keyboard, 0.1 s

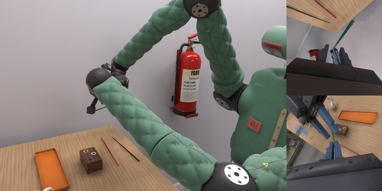R -126 362 956, -12 65 -75, -90 24 35, 4. L -138 358 912, 1 69 72, -80 -43 42, 35. Camera 579, 1 32 95, 100 -3 0

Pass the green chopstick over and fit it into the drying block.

R> x4 L> d1 f2 w2
